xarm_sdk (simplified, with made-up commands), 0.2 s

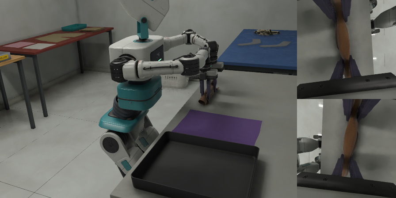R 374 137 19, 6 1 -100, 99 -8 6, 20. L 387 279 20, 6 -1 -100, -99 8 -6, 20. Base. Camera 638 -1414 661, -34 86 -38, 94 35 -4
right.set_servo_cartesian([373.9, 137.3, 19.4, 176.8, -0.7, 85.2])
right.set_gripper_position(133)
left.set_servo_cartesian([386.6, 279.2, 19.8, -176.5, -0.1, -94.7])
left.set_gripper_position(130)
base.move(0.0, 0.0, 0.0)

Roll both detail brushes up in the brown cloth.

right.set_servo_cartesian([372.6, 137.1, 16.4, 177.2, -0.4, 85.5])
right.set_gripper_position(69)
left.set_servo_cartesian([385.7, 280.0, 15.9, -176.9, 0.0, -94.6])
left.set_gripper_position(72)
base.move(-0.1, -0.1, 0.0)
